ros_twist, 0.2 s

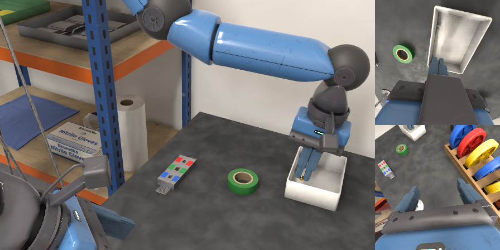R 459 -71 939, 40 59 -70, 84 -54 3, 94. L 580 308 860, -13 -1 -99, 99 8 -13, 5. Camera 674 -323 1330, -42 74 -52, 87 49 0

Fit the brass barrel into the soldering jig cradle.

right_twist: {linear: {x: 0.000, y: 0.000, z: 0.000}, angular: {x: 0.00, y: 0.00, z: 0.00}}
right_gripper: {position: 0.094}
left_twist: {linear: {x: 0.002, y: 0.005, z: 0.036}, angular: {x: 0.00, y: 0.00, z: 0.00}}
left_gripper: {position: 0.000}
